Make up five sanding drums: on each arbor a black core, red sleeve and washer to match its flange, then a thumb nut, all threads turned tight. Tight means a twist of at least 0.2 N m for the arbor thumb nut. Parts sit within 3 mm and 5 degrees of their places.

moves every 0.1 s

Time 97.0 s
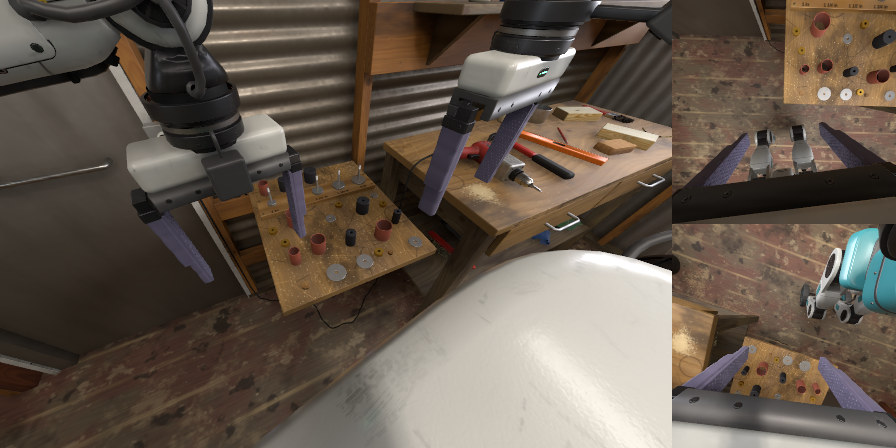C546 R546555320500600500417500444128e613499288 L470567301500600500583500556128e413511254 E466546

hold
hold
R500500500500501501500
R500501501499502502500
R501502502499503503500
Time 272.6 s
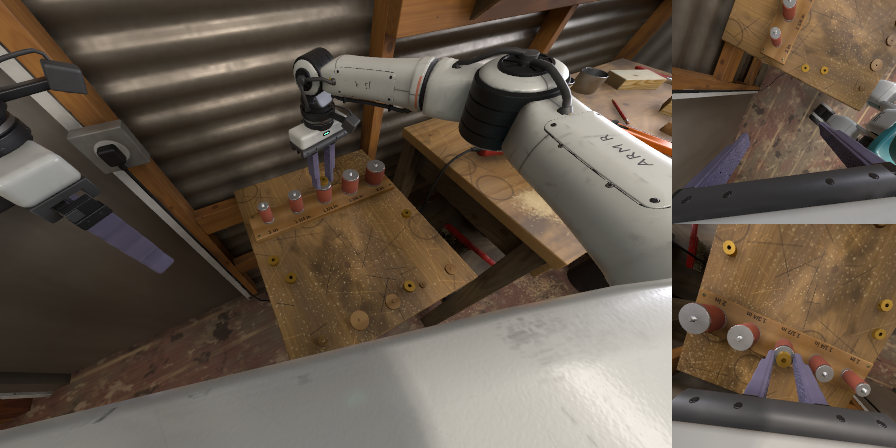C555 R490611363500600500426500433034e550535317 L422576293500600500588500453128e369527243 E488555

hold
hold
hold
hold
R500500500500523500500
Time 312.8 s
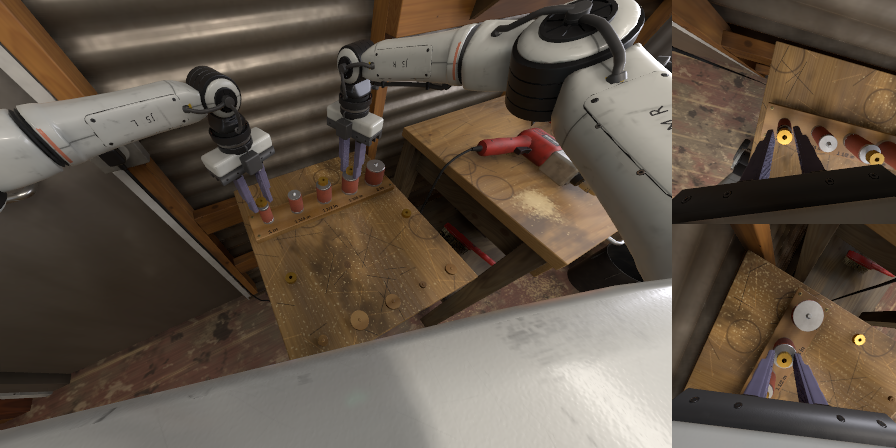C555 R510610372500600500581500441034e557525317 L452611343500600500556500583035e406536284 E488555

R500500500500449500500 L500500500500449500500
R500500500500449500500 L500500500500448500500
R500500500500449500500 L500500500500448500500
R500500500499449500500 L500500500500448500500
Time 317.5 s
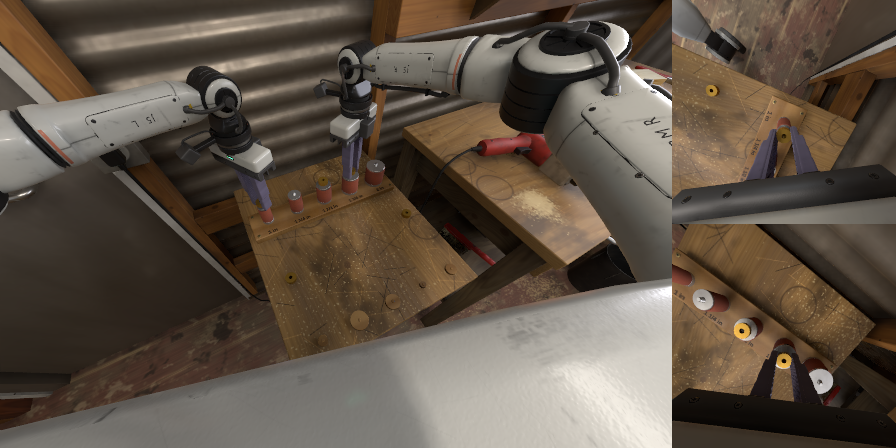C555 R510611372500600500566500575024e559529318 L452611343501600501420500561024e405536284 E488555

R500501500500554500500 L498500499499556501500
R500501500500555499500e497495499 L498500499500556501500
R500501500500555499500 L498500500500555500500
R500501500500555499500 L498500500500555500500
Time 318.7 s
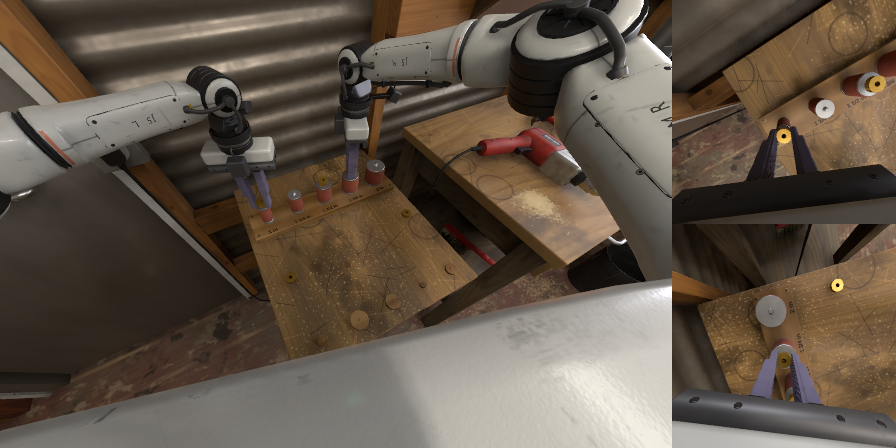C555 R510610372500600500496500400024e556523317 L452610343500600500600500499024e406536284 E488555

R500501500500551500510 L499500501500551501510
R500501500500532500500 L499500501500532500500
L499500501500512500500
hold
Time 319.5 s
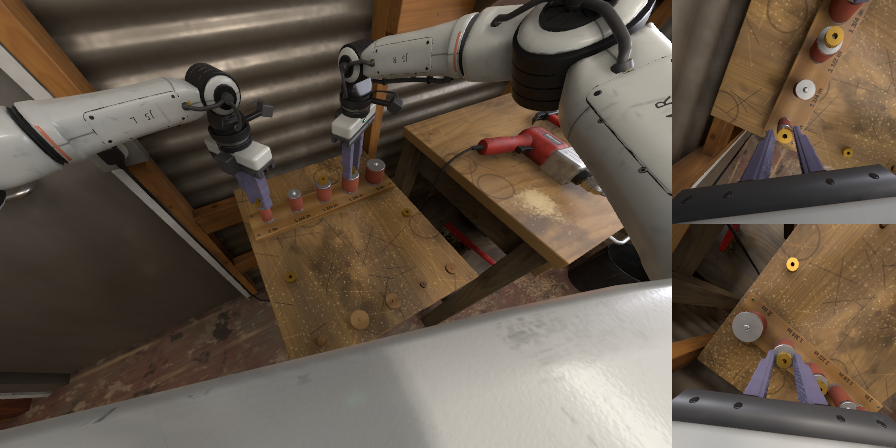C555 R510610372500600500449500414034e556521317 L452610343500600500587500451034e406535284 E488555

R499500500500479500500 L500500500500478500500
R500500500500457500500 L500500500501457500500
R501500500500449500500 L500500500501449500500
R500500500500449500500 L500500500500448500500
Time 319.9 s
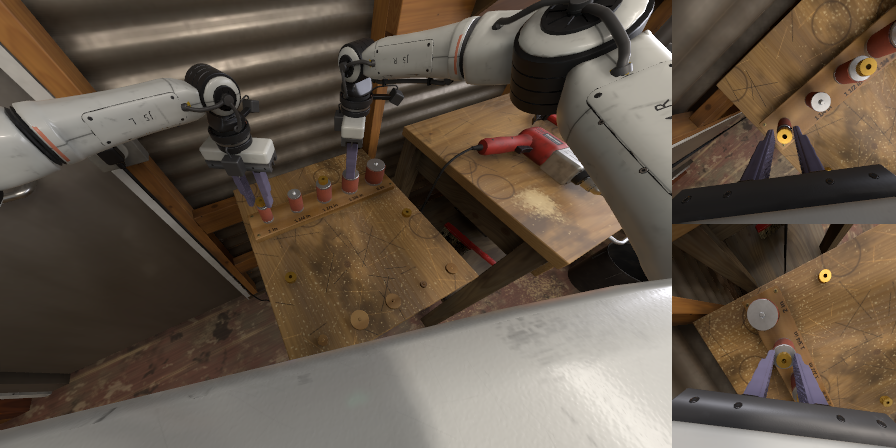C555 R510610372500600500497500400034e557523317 L452610343500600501600500500034e405535284 E488555

R500501500500449500500 L500500500499448500500
R500501501500449500500 L500500500500448500500
R500500500500449500500e500501501 L500500500500448500500
R500500500500449500500 L500500500500448500500
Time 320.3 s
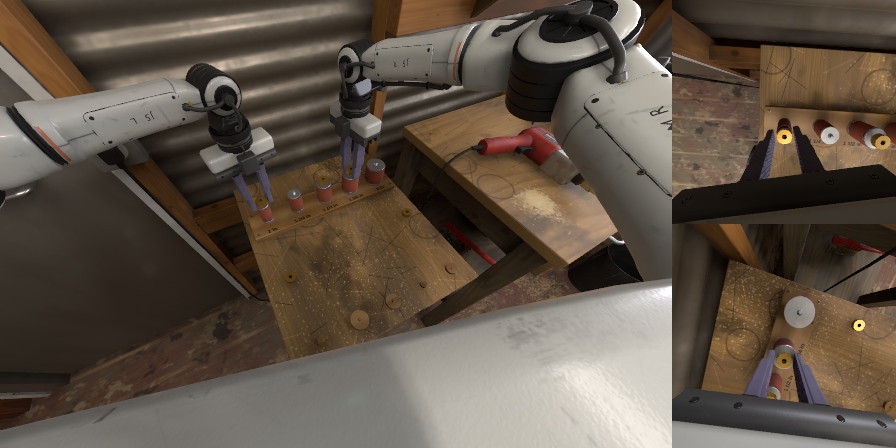C555 R510610372500600500567500426034e557525317 L452610343500600500571500570034e406535284 E488555

R499500500500449500500 L500500500500449500500
R500501500500449500500 L500501500500449500500
R500499500500449500500 L500500500500448500500
R501500500500449500500 L500500500500448500500
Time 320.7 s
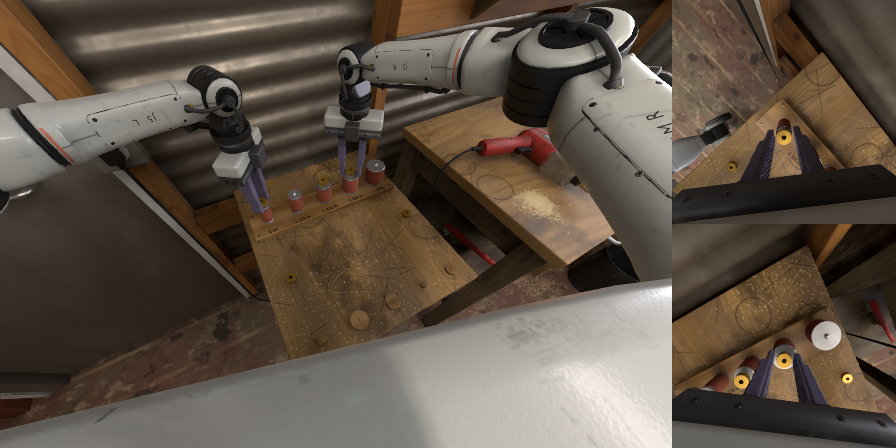C555 R510611372500600500600500494034e558527317 L452611343500600500501500600034e406536284 E488555

R500500500500449501500 L500500500501448500500
R500500500500449501500 L500500500501449500500
R500500500500449500500 L500500500500449500500
R500500500500449500500 L500500500500448500500
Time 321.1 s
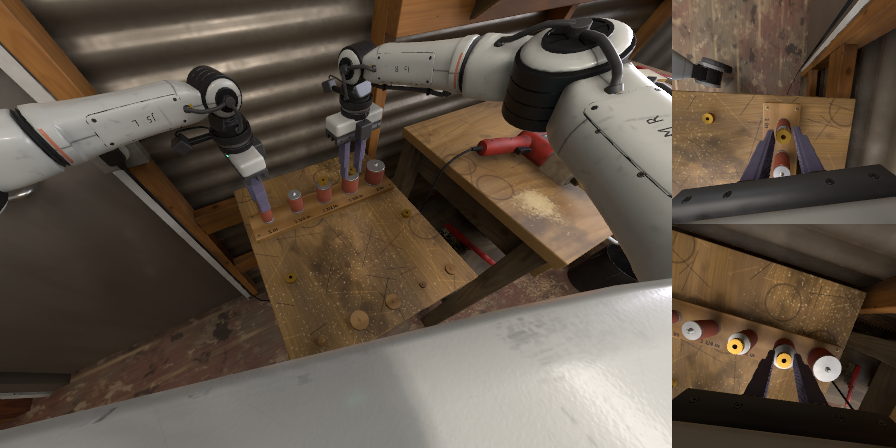C555 R510611372500600500576500565034e559528318 L452611343500600500431500572034e406536284 E488555

R499500500500449500500 L500500500500448500500
R500500500500449500500 L500500500500448500500
R500500500499449500500e499500499 L500500500500448500500
R501500501500449500500 L500500500501449500500
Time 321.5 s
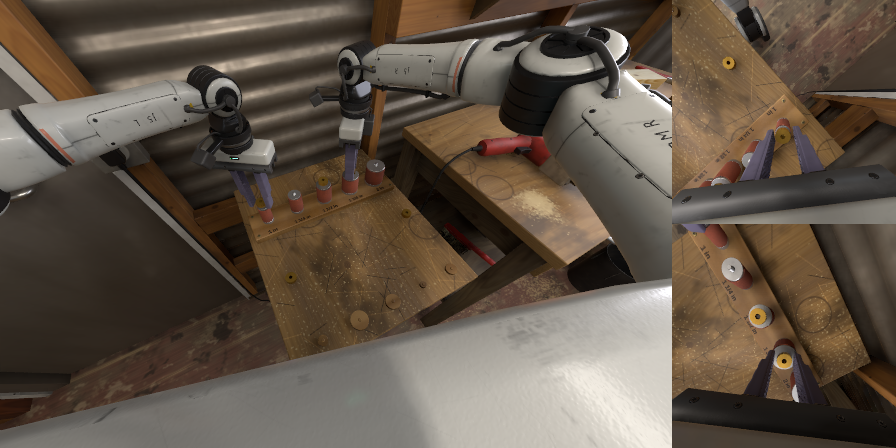C555 R510611372500600500510500600034e559530318 L452611343500600500400500502034e406536284 E488555

R500500500500449500500 L500500500501449500500e499495500
R500500500500449500500 L500500500500448500500
R500500500500449500500 L500499500500448500500
R500500500500449500500 L500500500500448500500
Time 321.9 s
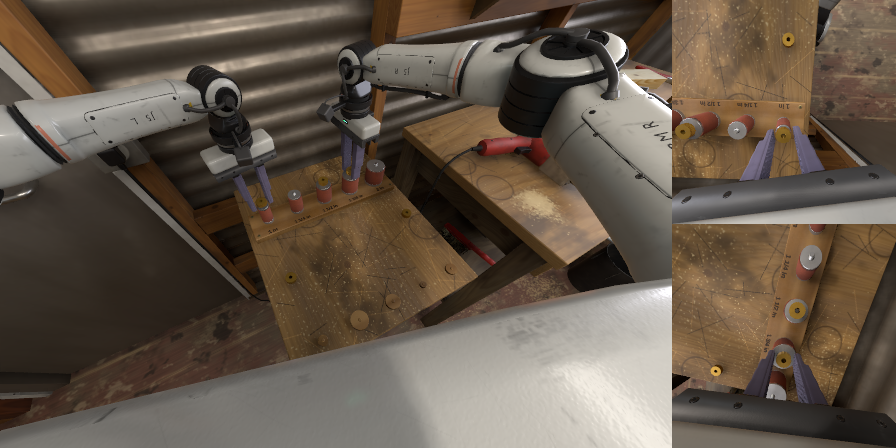C555 R510611372500600500438500578034e560530318 L452611343500600500427500432034e406535284 E488555

R500501500500449500500 L500500500500448500500
R500500500499449500500 L500500500500448500500
R500500500499449500500 L500500500500449500500
R499500500500449500500 L500500500500449500500
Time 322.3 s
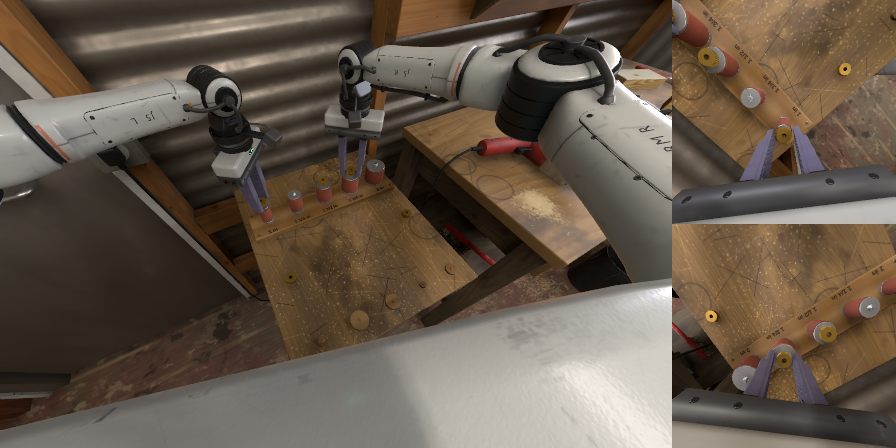C555 R510611372500600500401500513034e560532318 L452610343500600500496500400034e406535284 E488555

R500500500500449500500 L500500500500448500500
R500500500500452500500 L500500500500452500500
R500500500500470500500 L500500500500470500500
R500500500500489500500 L500500500500489500500
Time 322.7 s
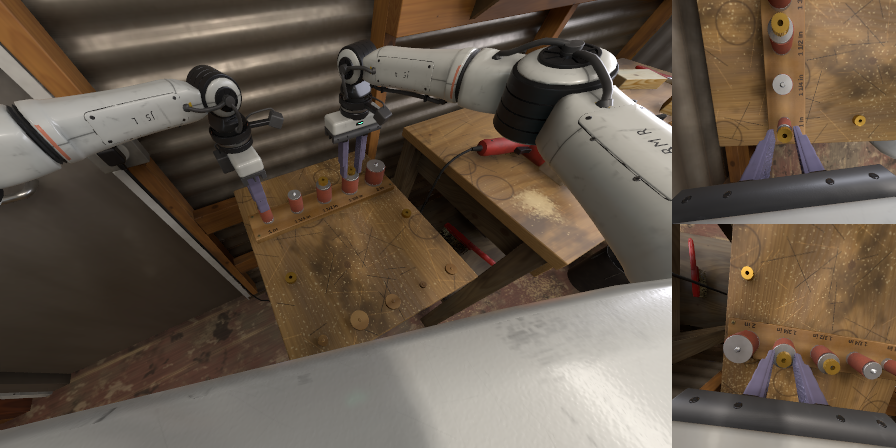C555 R510611372500600500413500451034e560533318 L452610343500600500557500418034e406535284 E488555

hold
R500500500500501500480 L500500500500500500480
hold
hold
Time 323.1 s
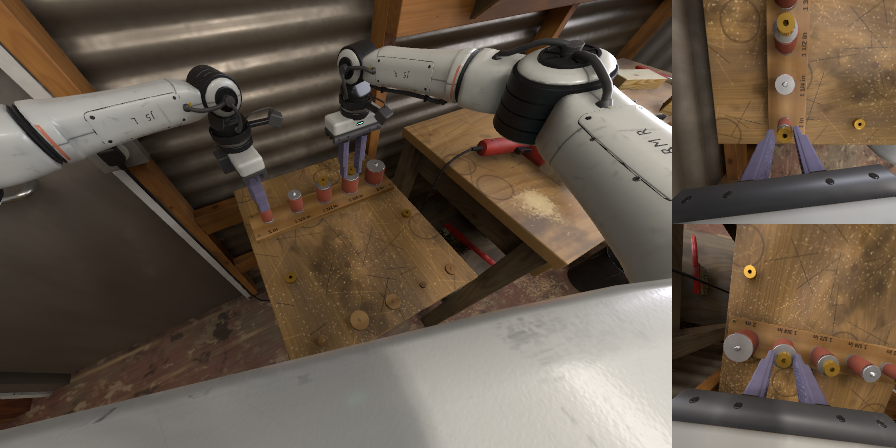C555 R510611372500600500413500450034e560533318 L452610343500600500559500419027e406535284 E488555

L500500500
hold
hold
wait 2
R500500500500521500500e499496500 L499500501500522500500
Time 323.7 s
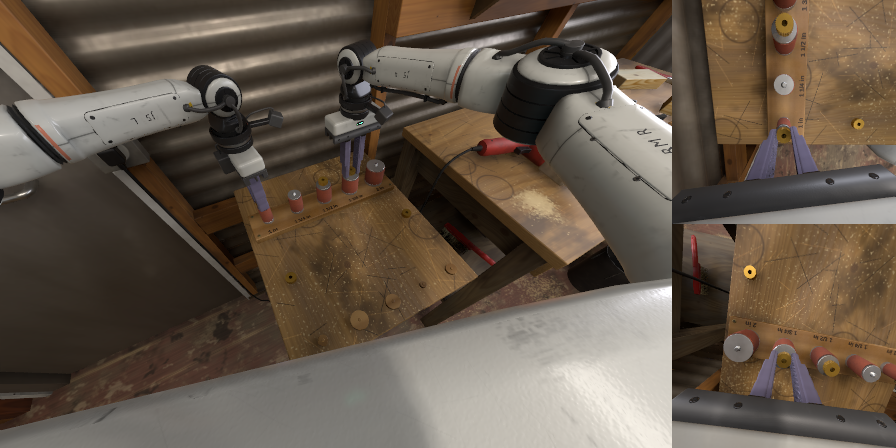C555 R510611372500600500413500450024e560533318 L452610343500600500558500419024e406535284 E488555

R500501500500542500500 L499500501500544500500
R500501500500550500500 L499500501500552500500
R500501500500551500500 L500501500500552500500
R500501500500551500500 L500501500500552500500
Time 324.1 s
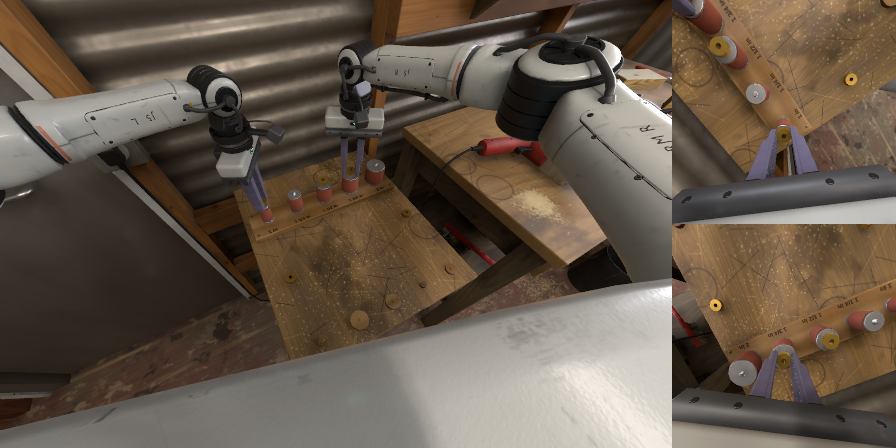C555 R510611372500600500401500517024e560532318 L452610343500600500492500400024e406535284 E488555

R500501500500551500500 L500501500500552500500
R500501500500551499500 L500501500500552500500
R500501500500551499500 L499501500500552500500
R500501500500551500500e499495500 L499501500500552500500
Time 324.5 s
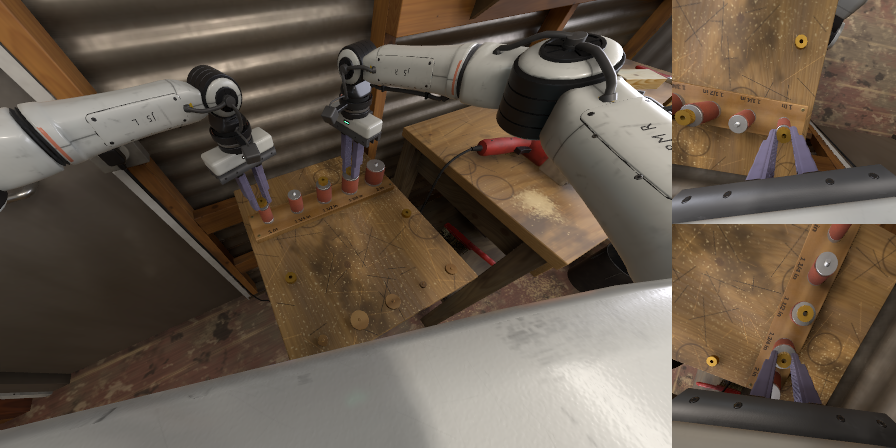C555 R510611372500600500441500581024e560531318 L452610343500600500424500435024e406536284 E488555

R500501500500551500500 L499501499500552500500
R500501500500551500500 L499501499500551500500
R500501500500551499500 L499501499500551500500
R500501500500551499500 L499501499499552500500
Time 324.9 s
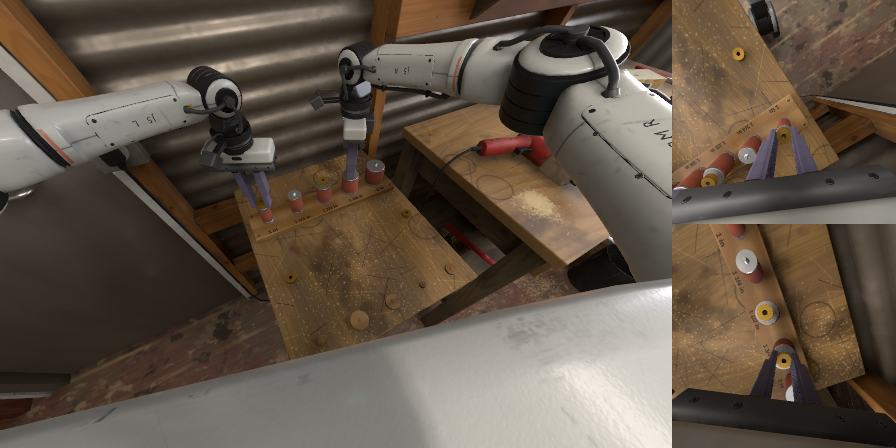C555 R510611372500600500513500599024e559529318 L452611343500600501400500507024e405536284 E488555

R500501500500552500500 L499501499499552500500
R500501500500552500500 L498501499500552500500
R500501500500551500500 L498501499500552500500
R500501500500551500500 L498501499500551501500
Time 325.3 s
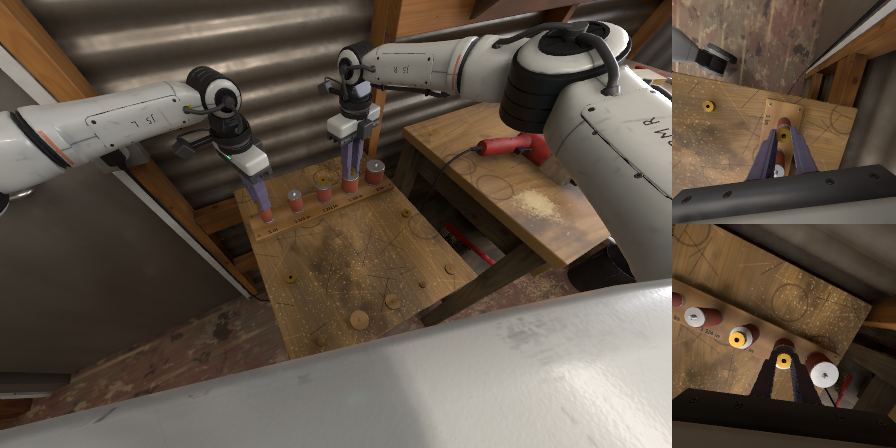C555 R510611372500600500579500562024e559529318 L452611343501600501434500575024e405537284 E488555

R500501500500551500500 L498501500500551501500
R500501500500551499500e497495499 L498501500500552501500
R500501500500551499500 L498501500500552501500
R500501500500551499500 L498501500500552501500
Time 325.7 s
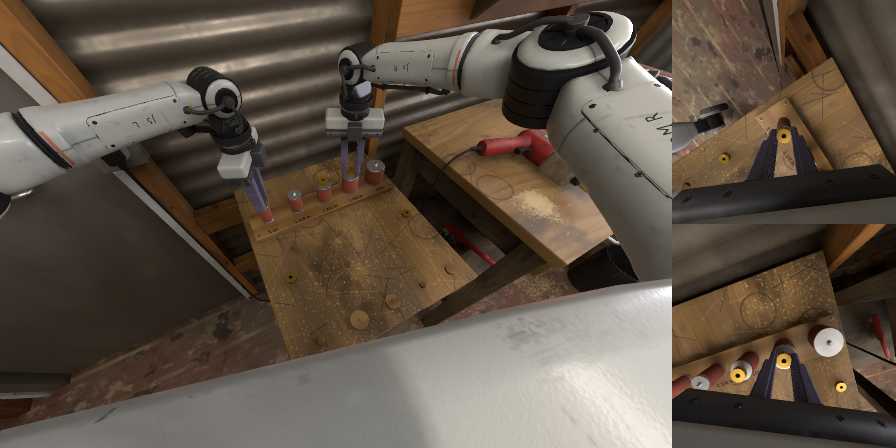C555 R510611372500600500599500490024e558527318 L452611343501600500506500600024e405537284 E488555

R500501500500551499500 L498501500500551501500
R500501500500551499500 L498501500500551501500e500495500
R500501500500551499500 L498501501500552501500
R500501500500551500500 L498501501500552501500
